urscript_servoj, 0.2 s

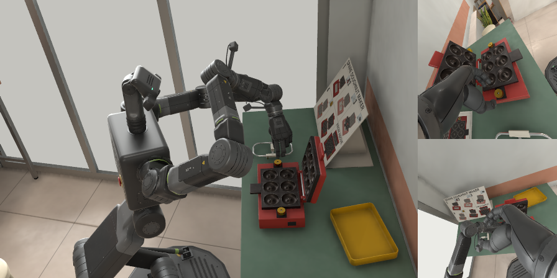R joints 140 38 -85 109 93 -83 141, 446 -48 462, 34 72 -61, 73 -61 -30, 42, tips 15 18 124, 24 75 125, 6 75 125, -10 40 66, -21 39 60. L joints 84 13 -65 70 97 -79 -43, 523 -45 139, 0 0 -100, 12 99 0, 42, tips 15 -18 124, 24 -76 125, 6 -75 125, -10 -40 66, -22 -39 59. Torso joints 236. Base. Camera -36 -1360 1372, 17 76 -62, 94 -31 -12
servoj([2.4487, 0.6590, -1.4875, 1.9081, 1.6298, -1.4414, 2.4599]) # right
rq_move(144) # right
set_thumb([0.015, 0.018, 0.124]) # right
set_index([0.024, 0.075, 0.125]) # right
set_middle([0.006, 0.075, 0.125]) # right
set_ring([-0.010, 0.040, 0.066]) # right
set_little([-0.021, 0.039, 0.060]) # right
servoj([1.4605, 0.2215, -1.1338, 1.2273, 1.6846, -1.3834, -0.7535]) # left
rq_move(143) # left
set_thumb([0.015, -0.018, 0.124]) # left
set_index([0.024, -0.076, 0.125]) # left
set_middle([0.006, -0.075, 0.125]) # left
set_ring([-0.010, -0.040, 0.066]) # left
set_little([-0.022, -0.039, 0.059]) # left
set_torso([0.236])
set_base([0.000, 0.000, 0.0000])

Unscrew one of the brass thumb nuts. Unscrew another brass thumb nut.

servoj([2.4085, 0.6720, -1.5902, 1.9422, 1.5821, -1.5041, 2.4699]) # right
rq_move(143) # right
set_little([-0.021, 0.038, 0.059]) # right
rq_move(144) # left
set_middle([0.006, -0.076, 0.125]) # left
set_ring([-0.010, -0.040, 0.065]) # left
set_little([-0.021, -0.039, 0.059]) # left
set_base([0.000, 0.000, 0.0001])
